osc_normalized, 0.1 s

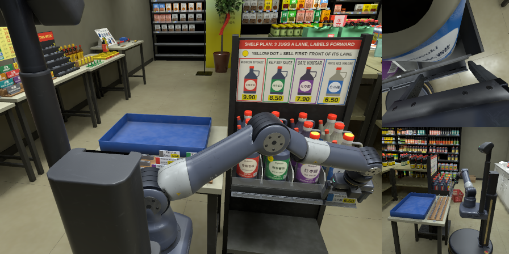R 306 -626 5, 36 -1 -93, -2 -100 1, 110. Base. Camera -480 -220 642, 89 16 -44, 16 -99 -2

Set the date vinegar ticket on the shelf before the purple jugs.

[-0.045, -0.001, 0.044, 0.000, 0.000, 0.000, -0.99, 0.000, 0.000, 0.000]
